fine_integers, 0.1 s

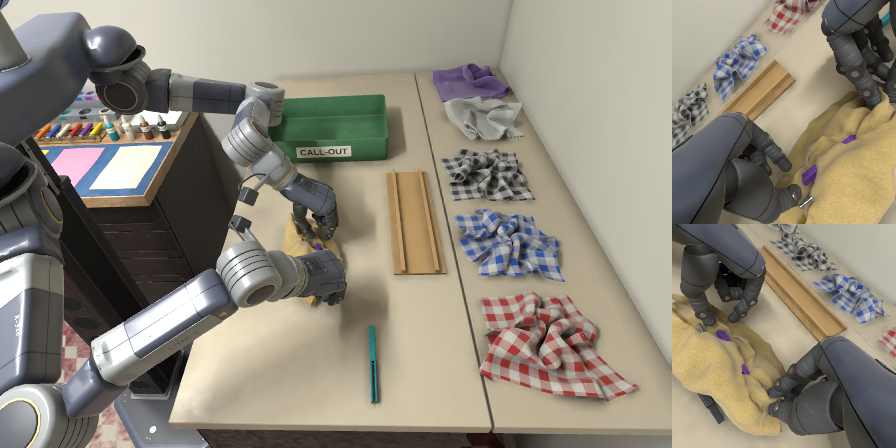R 508 -174 33, -12 23 -97, 82 56 4, 0, tips 16 40 125, 22 53 127, 6 52 126, -12 48 122, -28 50 109. L 503 -42 34, 1 0 -100, -99 14 -1, 6, tips 15 -32 124, 15 -62 125, 6 -44 75, -10 -40 66, -21 -39 60. Base. Camera 602 -637 641, -7 71 -70, 100 4 -7
50795,-17429,3284,-13553,-25836,-2251,0,1580,3975,12494,2235,5346,12661,644,5157,12610,-1244,4781,12150,-2795,4984,10930,50321,-4247,3413,-20534,23700,-57,638,1489,-3163,12442,1533,-6219,12547,623,-4383,7461,-980,-4019,6586,-2097,-3868,5997,0,0,0

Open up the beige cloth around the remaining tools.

50794,-17432,3283,-13546,-25838,-2251,379,1480,3175,12394,2035,5946,12461,445,6357,12510,-1244,5881,12150,-2895,6385,11030,50325,-4237,3411,-20534,23700,-59,654,1483,-3162,12443,1565,-6295,12583,615,-4383,7481,-988,-4005,6531,-2066,-3860,6004,-2,-1,0
